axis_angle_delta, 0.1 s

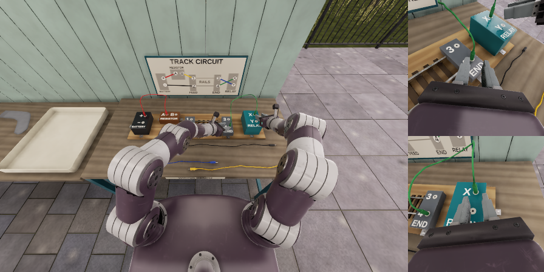R 641 -348 132, 84 17 -51, 23 -97 6, 29. L 583 -131 100, 53 -69 -49, -79 -61 1, 29. Base. Camera 17 -1 780, 59 0 -81, 1 -100 0

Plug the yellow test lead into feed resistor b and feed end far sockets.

right position: -2.4 -1.0 0.2; rotation: -0.57 0.68 0.47 9.6
left position: -2.6 1.7 1.9; rotation: 0.59 0.66 -0.46 7.6
base: 0.0 0.0 0.0
